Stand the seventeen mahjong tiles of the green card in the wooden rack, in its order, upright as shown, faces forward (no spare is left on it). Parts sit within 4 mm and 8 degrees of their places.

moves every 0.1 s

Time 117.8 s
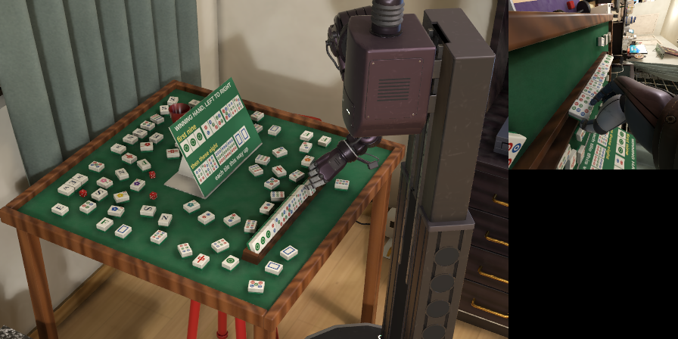C534 R536824710440572534451500413024t513514604i512563605m506537554r492535548l482535543e557742759

R494485488493508495500t500495500m500500505r500499506l500499503
R480484483488516493500m500500505l500500502
R469487478483522491500l500500501
R465492477480525490500m499500503r500500502l500500501
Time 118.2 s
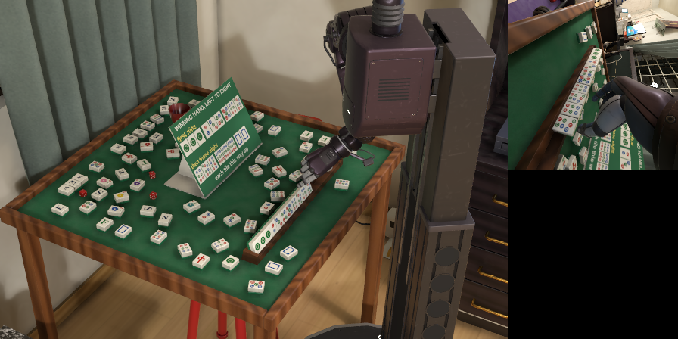C534 R532819705451581533438494422032t512508604i512570606m506537560r492534553l482534546e555741759

R464495476477526490500l500500501
R465496477476525490500m500500501r500500502l500500501
R466498478476524491500l501499503
R466499479475524491500
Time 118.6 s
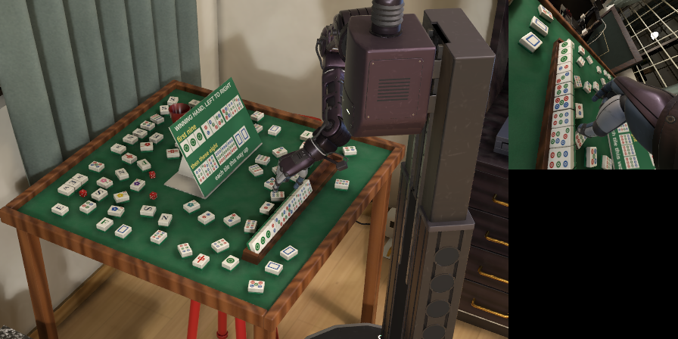C534 R516818694477596514410484459032t512508604i512570606m505537562r492534555l482533548e551745756

R467501480474524491500e487510493
R468503480474523491500e487510492
R471504482475521492500
R474505484477518492500
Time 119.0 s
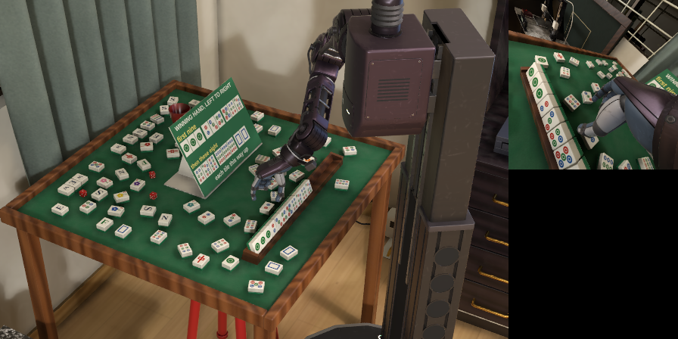C534 R503819684490598482401489497032t512509604i512570606m505537562r492534556l482532550e546750753

R479506487481515494500
R483507489484512495500
R489508492489508496500
R493507495494505498500
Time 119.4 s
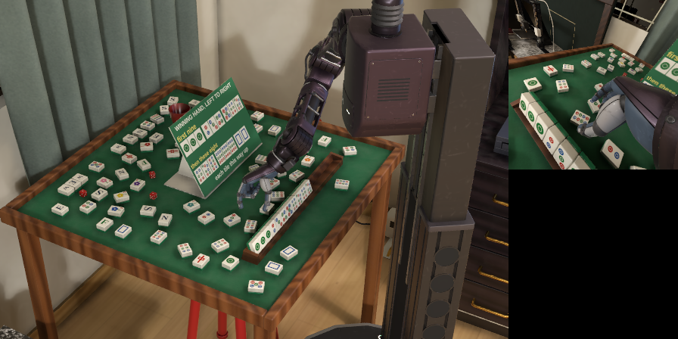C534 R496822679493592460401499516032t512509604i512570606m505537562r492534556l482532550e545754749

R497505498
R499502499
R500500499500500500500
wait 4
R501500499
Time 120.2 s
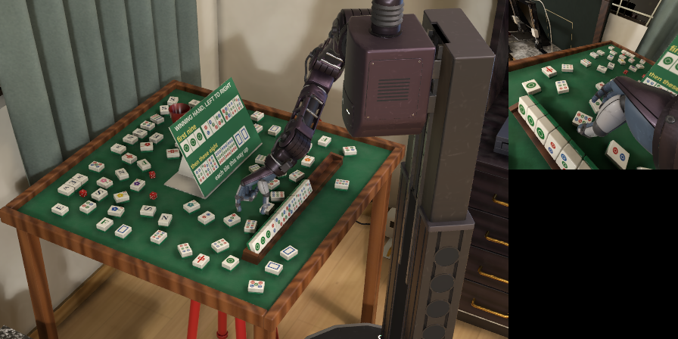C534 R495823678492591459402500518032t512509604i512570606m505537562r492534556l482532550e545755749

hold
hold
hold
R500509499t500505500i500496500
